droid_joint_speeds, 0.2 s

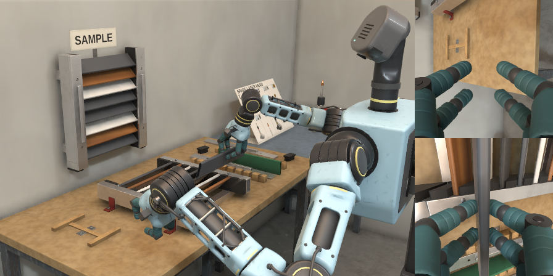R joints 64 38 -55 88 53 -88 39, 615 -217 155, 40 -1 -92, 92 -1 40, 4, tips 19 -12 130, 19 8 130, -19 8 130, -19 -12 130. L joints -17 48 38 120 82 -76 -5, 458 385 190, 64 -40 -65, -71 -1 -70, 26, tips 19 21 131, 19 -21 131, -19 -21 131, -19 21 131. Torso joints 699. Base. Camera -210 1131 694, 54 -79 -29, -83 -56 1

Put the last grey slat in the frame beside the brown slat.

[-0.19, 0.15, -0.03, 0.62, -0.25, 0.06, 0.42, 1.00, 0.000, 0.000, 0.000, 0.000, 0.000, 0.000, 0.000, 0.000, 0.000, 0.000, 0.000, 0.000, 0.00, 0.00, 0.00, 0.00, 0.00, 0.00, 0.00, 0.77, 0.000, 0.000, 0.000, 0.000, 0.000, 0.000, 0.000, 0.000, 0.000, 0.000, 0.000, 0.000, 0.000, 0.000, 0.000, 0.00]
